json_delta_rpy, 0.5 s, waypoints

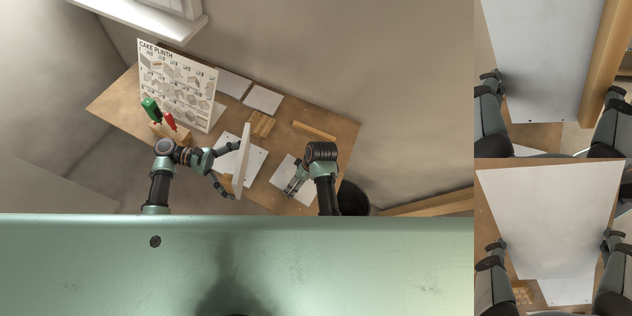R 373 -239 86, 2 1 -100, -81 58 -1, 126, tips 0 -81 142, 12 80 143, -12 81 143. L 329 -6 287, -27 -96 5, -96 26 -11, 126, tips 0 81 140, 12 -81 142, -12 -81 142. Base. Camera 114 0 830, 42 0 -91, 1 -100 0

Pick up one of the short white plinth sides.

{"right": {"position": {"x": -7.9, "y": -2.8, "z": 32.6}, "rotation": {"roll": 0.1, "pitch": -0.7, "yaw": -6.2}, "thumb": {"thumb_x": 0.0, "thumb_y": 40.0, "thumb_z": 9.0}, "index": {"index_x": 0.0, "index_y": -28.2, "index_z": 8.1}, "middle": {"middle_x": 0.0, "middle_y": -30.0, "middle_z": 9.0}}, "left": {"position": {"x": 0.0, "y": 0.2, "z": 0.5}, "rotation": {"roll": 0.0, "pitch": 0.1, "yaw": 0.0}, "thumb": {"thumb_x": 0.0, "thumb_y": -45.3, "thumb_z": 10.1}, "index": {"index_x": 0.0, "index_y": 44.6, "index_z": 9.2}, "middle": {"middle_x": 0.0, "middle_y": 40.9, "middle_z": 9.0}}, "base": {"forward": -0.1, "left": 0.0, "turn_left": 0.0}}
